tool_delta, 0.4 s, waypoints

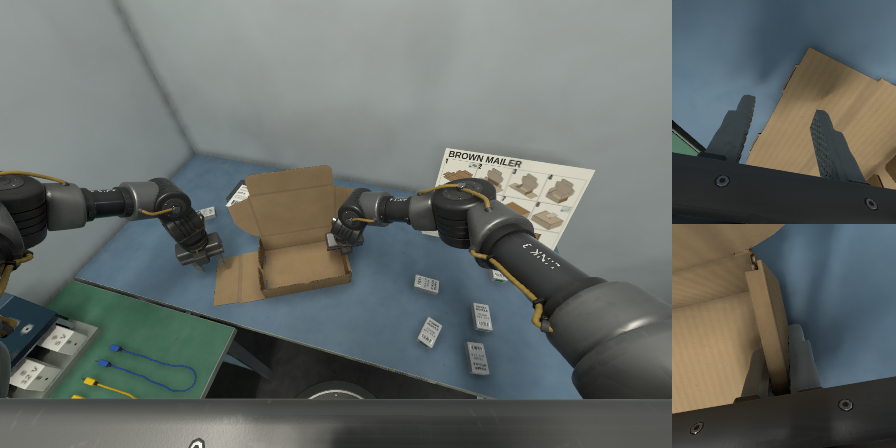R 18 727 471, -7 94 33, 98 0 20, 10. L -383 697 383, -4 100 -1, 90 4 43, 50. Base. Head 0 52. Camera 751, 0 79 62, 100 0 0

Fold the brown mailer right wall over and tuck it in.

R500500500499500500497 L522483526502501528500 B500500500
